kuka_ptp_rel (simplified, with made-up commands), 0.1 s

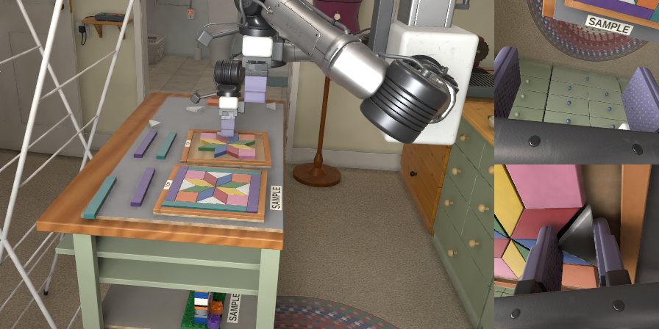R joints 79 34 -86 107 85 -77 70, 488 -77 895, 0 25 -97, 3 -97 -25, 30. L joints 115 68 -87 111 110 -111 47, 419 368 1156, 0 0 -100, 0 -100 0, 94. Torso joints 268. Base. Camera 431 1311 1419, 0 -91 -41, -100 -2 5

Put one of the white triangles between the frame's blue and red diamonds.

R: GRIP(21.1)
